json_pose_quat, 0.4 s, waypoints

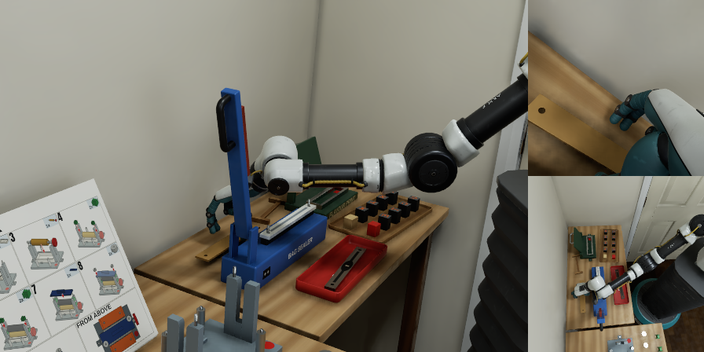R 608 -400 46, -1 0 -100, 82 -57 -1, 60, tips 15 10 124, 24 85 125, 6 85 125, -10 40 66, -22 39 59. Base. Camera 715 1134 748, -11 -93 -34, -99 9 7
{"arm": {"position": [0.608, -0.400, 0.046], "rotation": [0.001, -0.885, -0.465, 0.003], "gripper": 0.060, "thumb": [0.015, 0.010, 0.124], "index": [0.024, 0.085, 0.125], "middle": [0.006, 0.085, 0.125], "ring": [-0.010, 0.040, 0.066], "little": [-0.022, 0.039, 0.059]}, "base": [0.000, 0.000, 0.000]}

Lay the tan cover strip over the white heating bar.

{"arm": {"position": [0.606, -0.401, 0.036], "rotation": [0.002, -0.887, -0.461, 0.003], "gripper": 0.039, "thumb": [0.015, 0.023, 0.124], "index": [0.024, 0.073, 0.125], "middle": [0.006, 0.073, 0.125], "ring": [-0.010, 0.040, 0.065], "little": [-0.021, 0.039, 0.059]}}
